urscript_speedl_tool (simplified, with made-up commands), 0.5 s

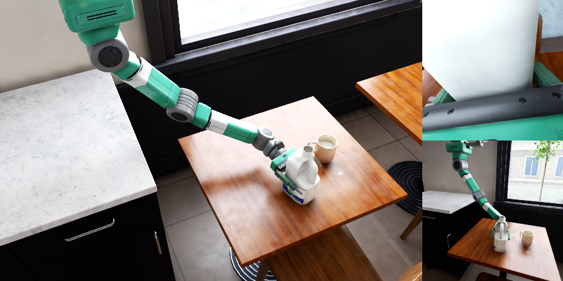R 305 1135 883, 60 17 -78, -79 0 -61, 102. Base. Camera 1969, -2 72 69, 100 3 0

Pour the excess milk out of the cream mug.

speedl(in_tool([-0.001, -0.002, -0.024, 0.00, 0.00, 0.00]), a=5)
rq_move(0)
set_base([0.000, 0.000, 0.000])
